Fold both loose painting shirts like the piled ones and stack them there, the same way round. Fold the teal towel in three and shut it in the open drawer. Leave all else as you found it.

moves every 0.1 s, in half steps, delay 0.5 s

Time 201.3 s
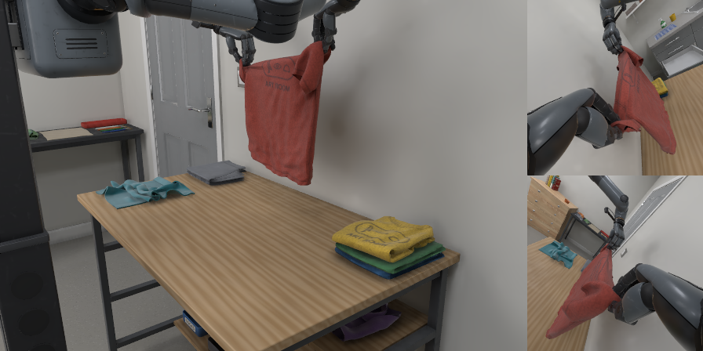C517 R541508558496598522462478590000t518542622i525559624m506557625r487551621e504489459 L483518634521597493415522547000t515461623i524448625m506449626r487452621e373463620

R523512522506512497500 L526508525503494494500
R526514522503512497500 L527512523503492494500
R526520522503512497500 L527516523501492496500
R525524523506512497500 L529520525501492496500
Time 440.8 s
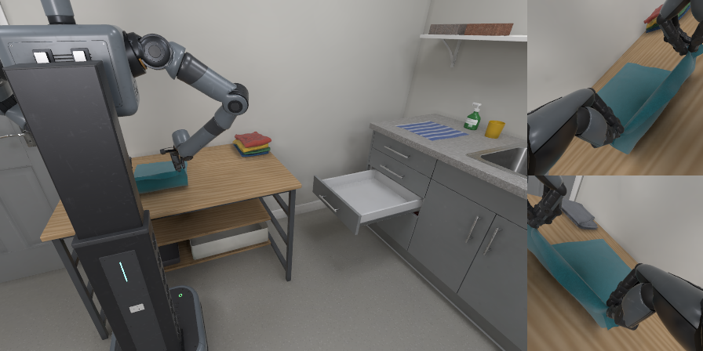C529 R391653548497600505448494585000t516533623i523547624m506549625r487548621e474557496 L336653532500600506503505400000t513457622i523457622m506445626r487452621e265553493

R486520552491500495500 L486520552491500500500e519494519
R487526550492500494500 L486528547489500499500e521502516
R489532546492500494500 L487534545491500500500e526506516
R490534540489500494500 L489536542490500502500e531510514
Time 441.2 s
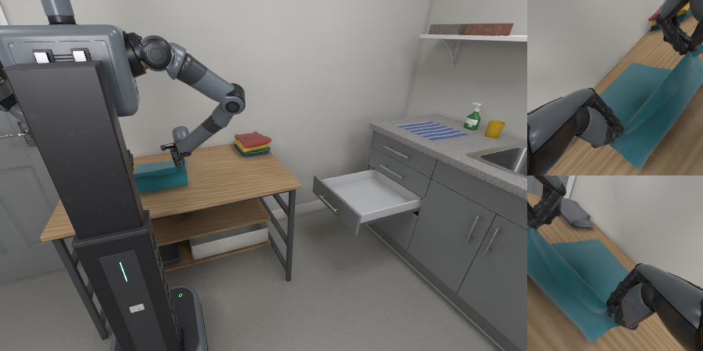C529 R387654561497600504448495585000t516533623i523547624m506549625r487548621e470558504 L333654545500600505503505400000t513457622i523457622m506445626r487452621e266551496

R493532535489500494500 L491534534488500501500e532512512
R493530530490500493500 L492534528488500501500e532510512
R493530526490500493500 L492534523488500501500e534510513
R496528520491500495500 L494530520490500502500
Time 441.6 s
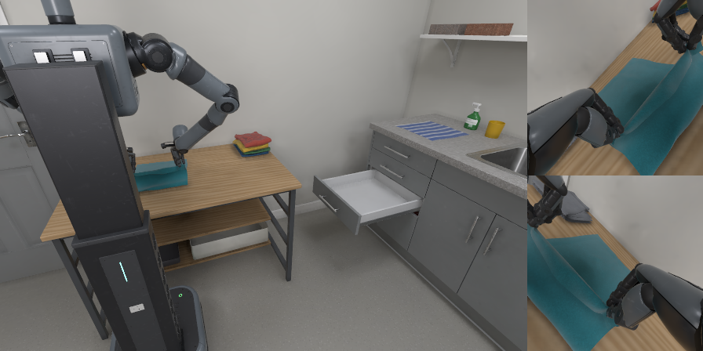C529 R384659571501600499448501585000t516533623i523547624m506549625r487548621e463560514 L330659555501600498502498400000t513457622i523457622m506445626r487452621e270550500

R496526516493500496500 L496526516491500500500
R498514508 L496516507
L497504501
hold
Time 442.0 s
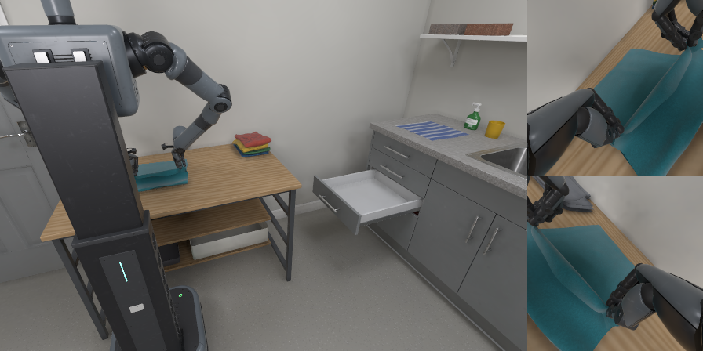C529 R382666579505599491448511585000t516534623i523547624m506549625r487548621e455562523 L328666563501599490502490401000t513457622i523457622m506445626r487452621e277552503

hold
R502500501
hold
hold
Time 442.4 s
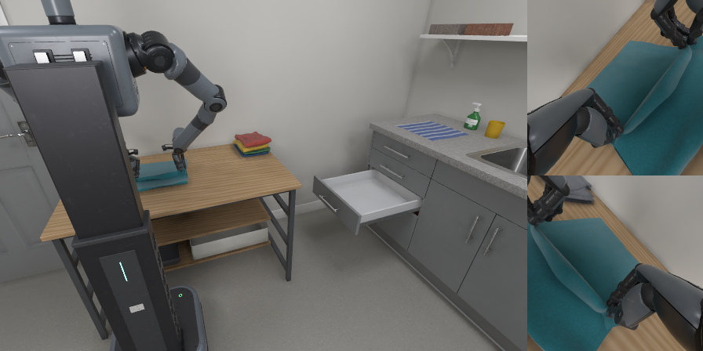C529 R381671581507599487448515584000t516534623i523547624m506549625r487548621e448563528 L327671565501599484502484401000t513457622i523457622m506445626r487452621e282554505

hold
R500506500496500498500 L497508501497500501500
R499514502496500495500 L495514504495500502500
R500520504496500495500e478500516 L496520507493500501500
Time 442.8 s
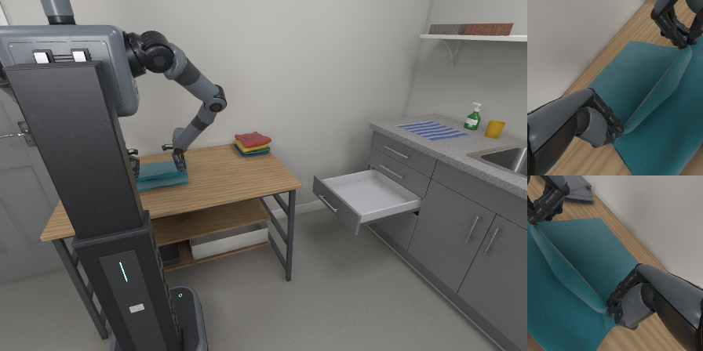C529 R381671581508599487448515584000t516534623i523547624m506549625r487548621e448563527 L327671565501599485502485401000t513457622i523457622m506445626r487452621e282554505

R500524504495500497500 L494520511493500501500
R502522505495500497500 L495520509493500501500
R502516501495500497500 L496516507
R503508499 L498508504
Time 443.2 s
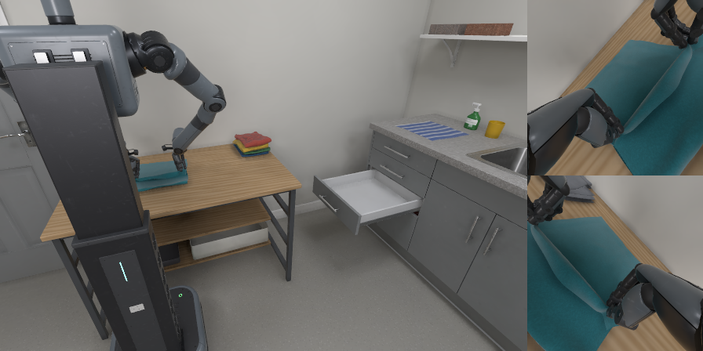C529 R381672581508599485449517584000t516534623i523547624m506549625r487548621e448563528 L327672565501599483502483401000t513457622i523457622m506445626r487452621e283554505

R504504500 L500504500
L500500500500500500500
L498500499
Rt506538481i498477487 Lt510465480i499518490m500517491
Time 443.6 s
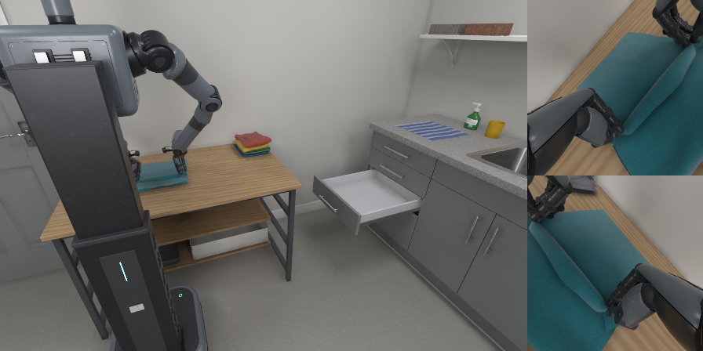C529 R381676582511598482449521583000t516534623i523547624m506549625r487548621e443564531 L326676567501598478502478402000t513457622i523457622m506445626r487452621e289556506

R503502499t504528488i499488494m500495496r499506501 L498500499502500501500t507477488i499506496m500509494r499494501e495508493
R503502499504500502500t502505498i501509500m500512499r499514501 L497500501504500500500t505502498i501487502m500493498r499486501e489514487
R502502501505500503500t501488501i502523501m500521500r498522500 L498500504506500501500t503520502i503472503m500488498r498475501e490514485
R501500503505500503500t501484501i502521500m500518500 L498500504506500501500t503524502i503472501m500486498r498483499e491514486
R499498506505500503500i502519499m500515500r499509499 L500500504506500501500t502519502i502475500m500486500r499489499
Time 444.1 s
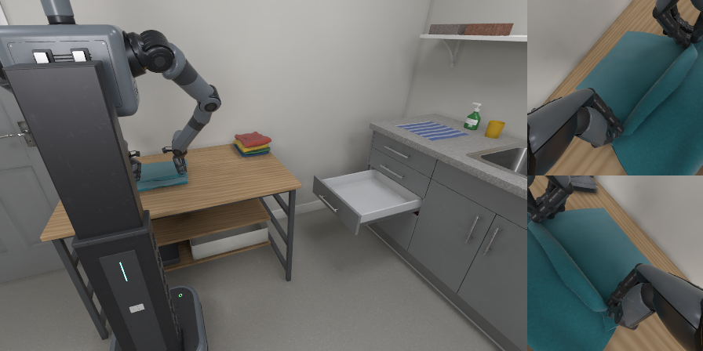C529 R381677582511598481449522583000t516534623i523547624m506549625r487548621e442564531 L326676568501598478502478402000t513457622i523457622m506445626r487452621e290557506

R499500506505500503500t500494500i501507500m500507500r500505499 L499500506505500498500t501508500i501490499m500493500
R496500507505500503500t500499500m500503500 L498498508505500498500i500499500
R494500506505500503500 L496498507507500499500m500501500
R496498507505500503500i500499500 L494500508506498501500i500503500
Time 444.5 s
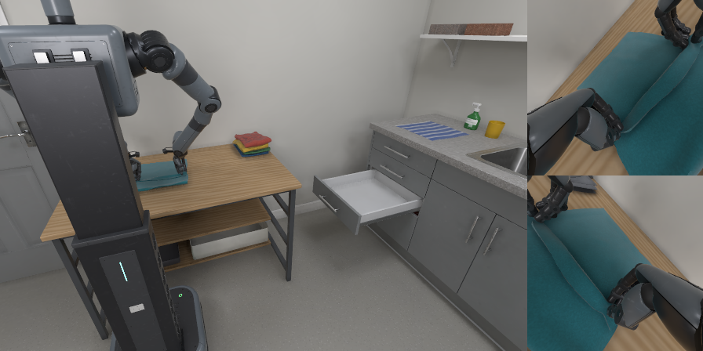C529 R381677582510598482449520584003t516536622i524554625m506555624r487557622e442565530 L325677568501598480502480402000t513459621i524452623m506440625r486442622e289559504

R497498510507500504500 L495500509506498501500
R499498511507500504500 L499498511507500499500i500501500
R498498512508500506500 L497498510510500498500t500499500
R495498513510500507500 L495498513512500499500
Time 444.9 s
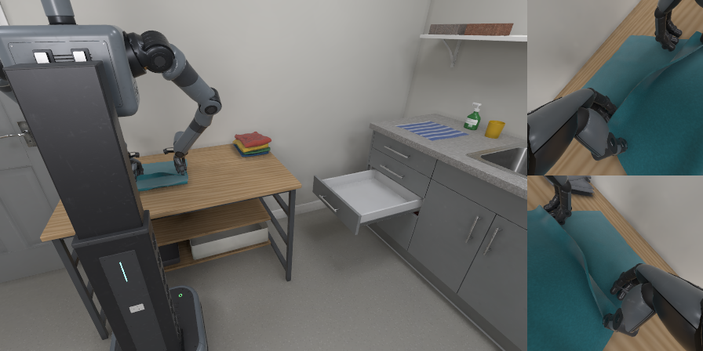C529 R381677584508599486449516584037t517520623i526574624m506573624r485572621e443566528 L325676569501599484502484401038t517480623i526424624m506426624r485427621e288561502

R494500515511500506500 L494498515512500499500
R496498516511500506500 L496500516513500500500
R497498519512500507500 L493498517513500500500
R496498520512500507500 L494498520512500499500
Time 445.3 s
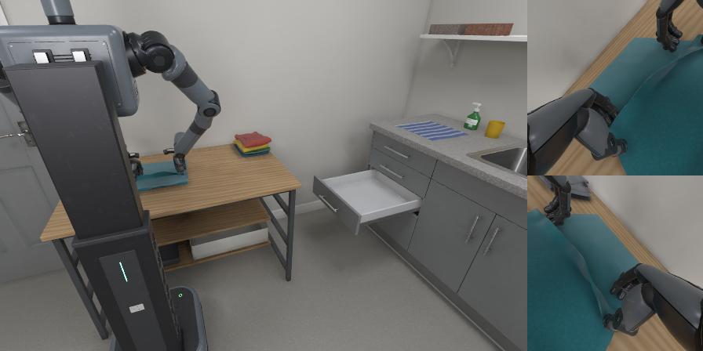C529 R380677586506599491449511585037t517520623i526573625m506573624r485573621e443568526 L324676572500599489503489401037t517480623i526427624m506427624r485427621e288562500

R496498520511500506500 L491498520512500499500
R496494520509500505500 L494496520509500500500
R496494520507500504500 L495494522507500499500
R494492524505500503500 L495492522507500499500
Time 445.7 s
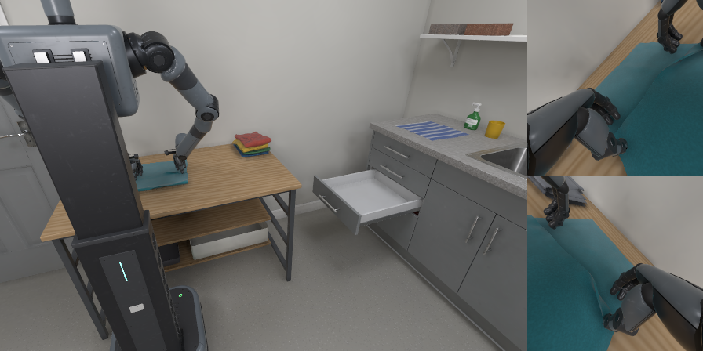C529 R379676590501600498448502585037t517520623i526573625m506573624r485573621e441572522 L323676575500600498503498400036t517479623i526427624m506427624r485427621e288566497

R492490523504500505500 L493492521507500499500
R496492516 L495494513
hold
hold
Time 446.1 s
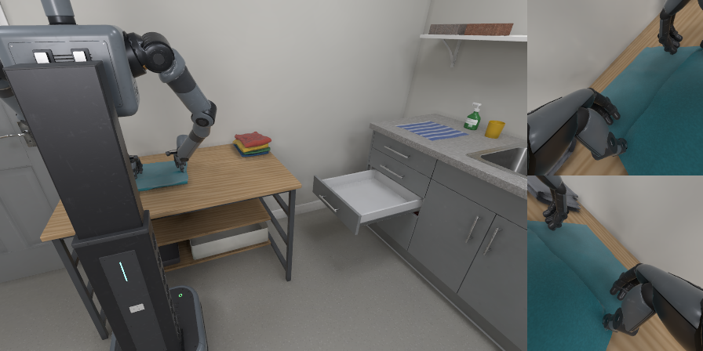C529 R378676594497600506448493585037t517520623i526573625m506573624r485573621e439576518 L321675580500600506503506400036t517479623i526427624m506427624r485427621e290568495

hold
hold
hold
L500498500
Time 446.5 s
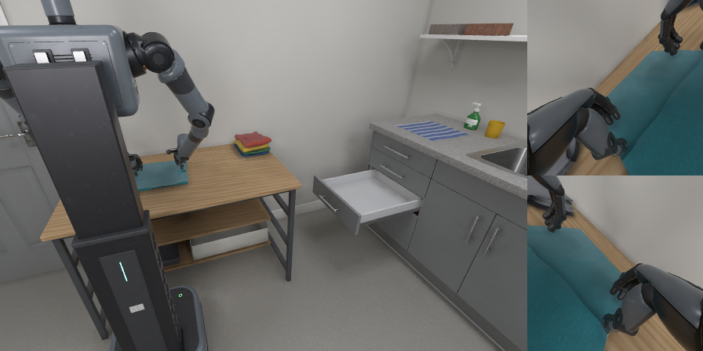C529 R377674599494599509449490585037t517520623i526573625m506573624r485573621e436577518 L320674584500599510503510401036t517479623i526427624m506427624r485427621e292569495

R498498499 Le492496507
hold
Re515504506 Le483502507
Re520506509 Le476504507
Re523508508 Le475504509
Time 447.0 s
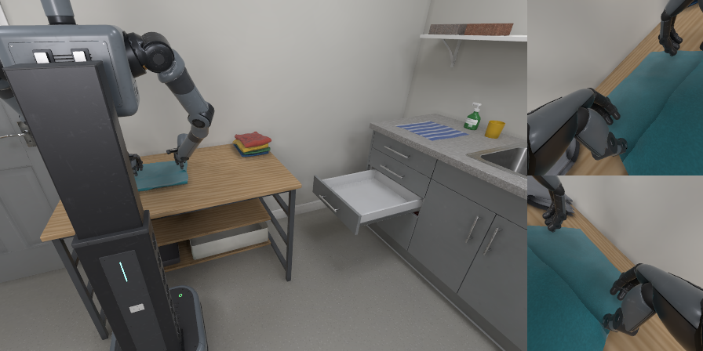C529 R377674599494599509449489585037t517520623i526573625m506573624r485573621e436577518 L320674584500599511502511401036t517479623i526427624m506427624r485427621e292569495

Re522506510 Le475504509
R501500498e524508510 L500498500e475506509
Re526508511 Le473506508
Re526510511 Le472508510
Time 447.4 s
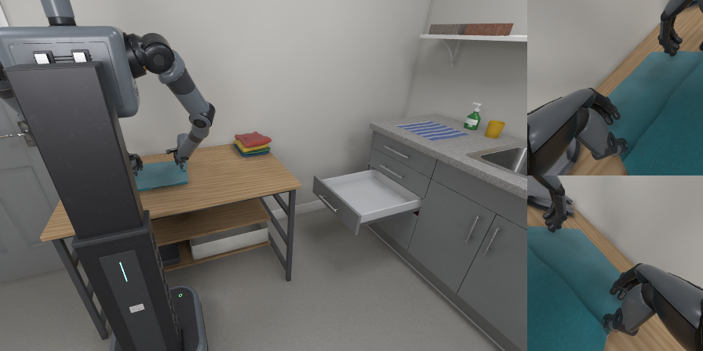C529 R377674599494599509449489585037t517520623i526573625m506573624r485573621e437577519 L320674584500599511503511401036t517479623i526427624m506427624r485427621e289569496

Re526512511 Le474508511
Re526512511 Le475508509
Re526512511 Le475510509
R501500498e526512511 Le475510509
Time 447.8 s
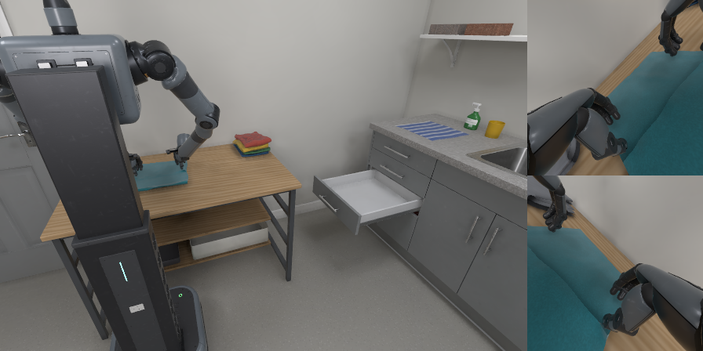C529 R377674599494599509449489585037t517520623i526573625m506573624r485573621e442579521 L320673584500599511503511401036t517479623i526427624m506427624r485427621e284570498

Re525512513 Le476510507
R501498498e523512512 Le477510508
Re521514511 Le478512507
Re519514510 Le481512506
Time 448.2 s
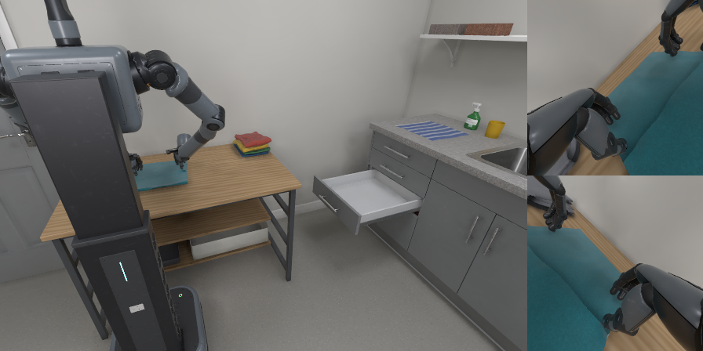C529 R377674599494599509449489585037t517520623i526573625m506573624r485573621e448582523 L320673584500599511503511401036t517479623i526427624m506427624r485427621e278572500

Re518514509 Le483510507
Re518512509 Le484510505
Re515512510 Le484512505
Re513514509 L498500499e485512503
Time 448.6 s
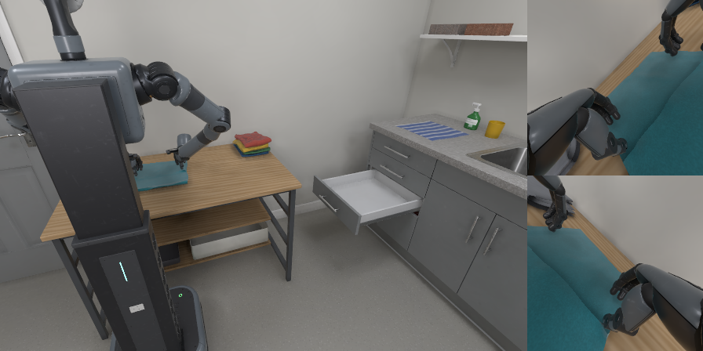C529 R377674599494599509449489585037t517520623i526573625m506573624r485573621e453584525 L320673584500599511503511401036t517479623i526427624m506427624r485427621e273574501

R499500497e514514508 L500500500e486510504
Re514514508 L500500500e486510504
Re512514507 Le487512502
Re512514507 L500500500499500502500e487512502
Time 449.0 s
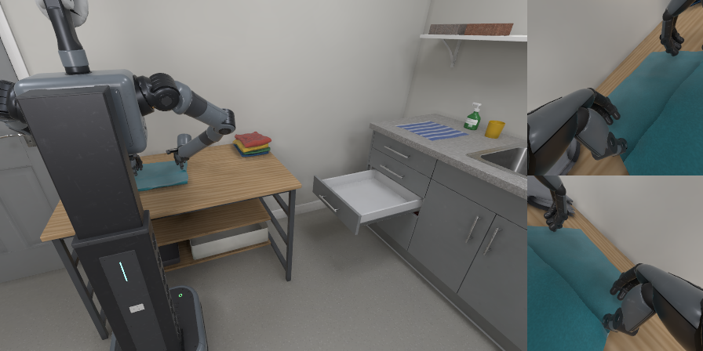C529 R377674599494599509448489585037t517520623i526573625m506573624r485573621e457587527 L320673584500599511503511401036t517479623i526427624m506427624r485427621e268577502

R500500500e511514508 Le489512503
Re512514507 Le487512502
Re511514506 L498500499e488512501
Re508514506 Le491510500
